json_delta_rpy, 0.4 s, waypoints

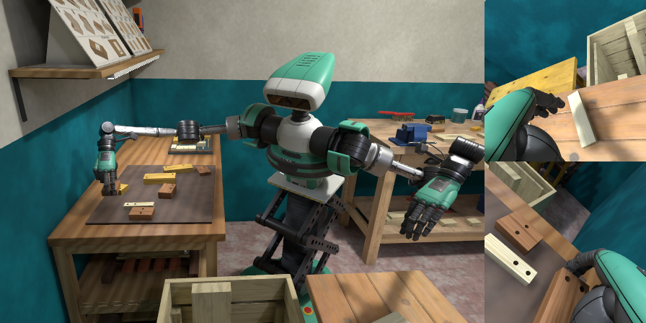R 610 -486 90, -1 0 -100, 61 79 -1, 78, tips 15 1 125, 23 93 126, 6 93 125, -10 41 58, -21 40 52. L 294 494 200, 1 0 -100, -95 31 -2, 96, tips 15 12 123, 21 -106 124, 4 -106 125, -13 -107 122, -28 -104 102. Base. Camera 1123 578 649, -71 -59 -38, -64 76 3

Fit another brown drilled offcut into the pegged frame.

{"right": {"position": {"x": 0.4, "y": 0.2, "z": 3.7}, "rotation": {"roll": 0.1, "pitch": 0.1, "yaw": 0.0}, "grip": 0.66, "thumb": {"thumb_x": 0.8, "thumb_y": 18.3, "thumb_z": 0.9}, "index": {"index_x": -0.7, "index_y": -9.3, "index_z": 0.7}, "middle": {"middle_x": 0.0, "middle_y": -10.4, "middle_z": -0.4}, "ring": {"ring_x": -1.0, "ring_y": 0.9, "ring_z": -0.9}, "little": {"little_x": 0.2, "little_y": 0.5, "little_z": -0.5}}, "left": {"position": {"x": 0.2, "y": -0.2, "z": 0.0}}, "base": {"forward": -0.1, "left": -0.1, "turn_left": 0.0}}
